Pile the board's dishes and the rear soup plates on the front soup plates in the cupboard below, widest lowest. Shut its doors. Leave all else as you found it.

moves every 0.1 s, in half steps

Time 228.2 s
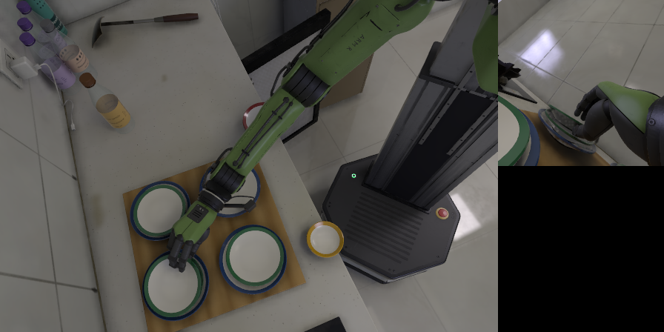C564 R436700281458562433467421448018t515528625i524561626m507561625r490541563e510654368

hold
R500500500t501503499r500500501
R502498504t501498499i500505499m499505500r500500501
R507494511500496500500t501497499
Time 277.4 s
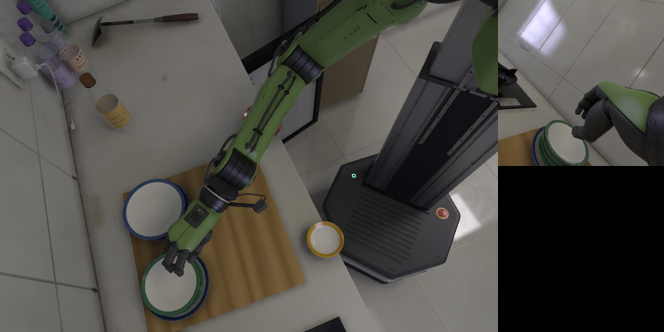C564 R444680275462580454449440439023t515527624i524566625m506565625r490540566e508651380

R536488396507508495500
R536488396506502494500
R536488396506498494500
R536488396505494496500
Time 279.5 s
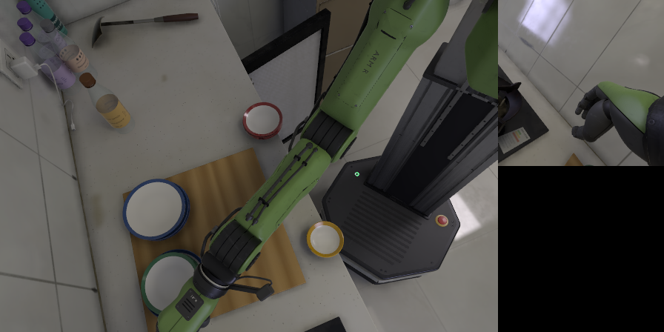C564 R443675245466587465440451437023t515527624i524566625m506565625r490540566e518654336

R499500502500500500500 B508499427
B509499426
B509499427
B508499431
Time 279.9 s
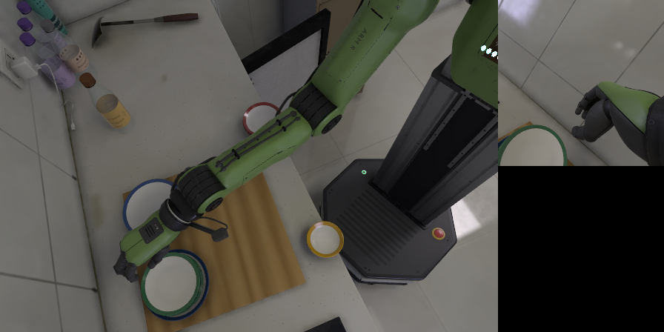C564 R421675279460587473427451451023t515527624i524566625m506565625r490540566e513654351

B507500438
B506500447
R501498498 B505500459
B503500473
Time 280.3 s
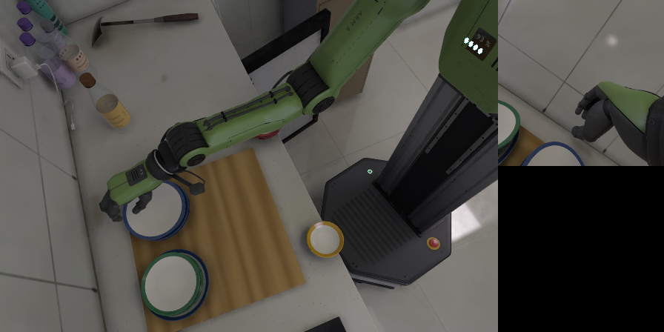C564 R409675307456587480420451464023t515527624i524566625m506565625r490540566e512654363

R499500497 B502500488
R502500497
hold
hold
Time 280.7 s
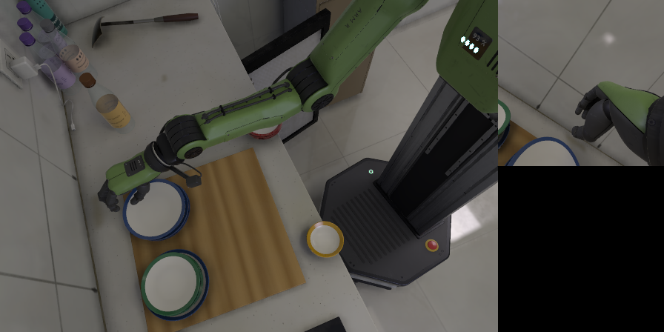C564 R408675310455587481420451465023t515527624i524566625m506565625r490540566e512654364

hold
hold
R500502500
R501514498e500514500
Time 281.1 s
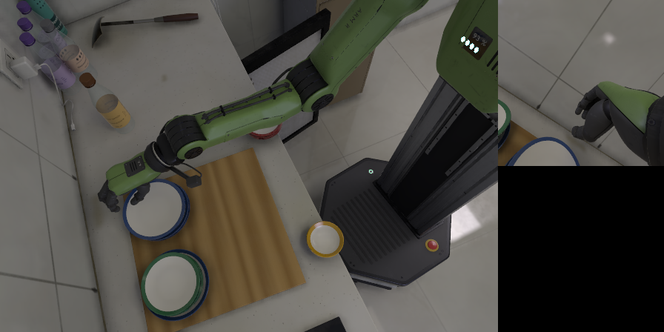C564 R408675310455587481420451465023t515527624i524566625m506565625r490540566e512654364

R501530498e500532500
R500544500e500544500
R500552500e500544500
R500552500e500542500
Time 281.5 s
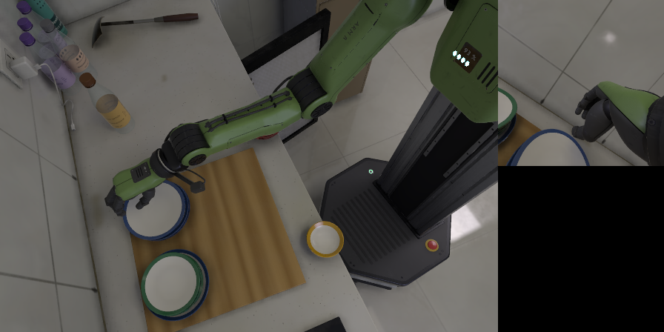C564 R408682310455587481420451465023t515527624i524566625m506565625r490540566e512662364

R501544498e500542500
R500538500e500542500
R500528500e498540499
Re498524499
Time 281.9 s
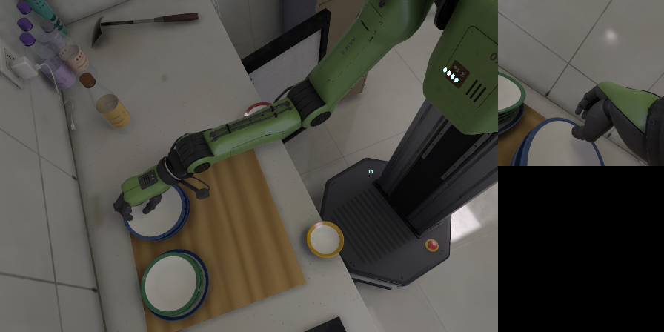C564 R408692310455587481420451465023t515527624i524566625m506565625r490540566e512671364

hold
hold
hold
hold
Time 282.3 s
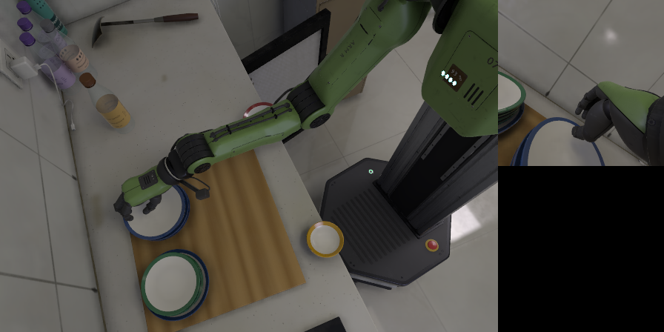C564 R408692310455587481420451465023t515527624i524566625m506565625r490540566e512672364

R500504493500498500500
R501506487
R500504488
hold
